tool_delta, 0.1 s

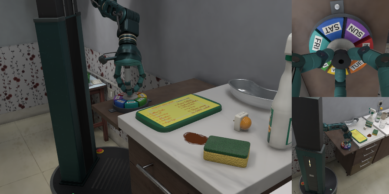R -70 364 988, 0 100 0, 4 0 100, 24, tips 0 -19 152, 19 11 152, -18 10 152. Base. Camera 391, -1 37 93, 100 4 0

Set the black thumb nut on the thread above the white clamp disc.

R500500501500500550485t500510496i487492494m513492493 B500500500
